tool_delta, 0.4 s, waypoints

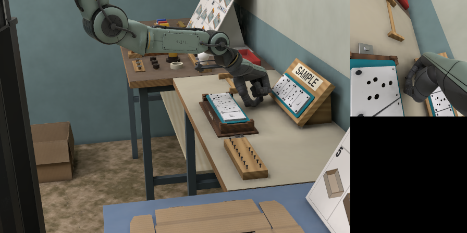R 228 617 1680, 28 93 -24, 66 0 75, 0, tips 22 47 129, 25 65 131, 8 52 84, -14 50 74. Base. Camera 619, -2 36 93, 100 4 0

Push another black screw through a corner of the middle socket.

R502497499509500523500t500502499i500497499m500500500r500500500 B500500500
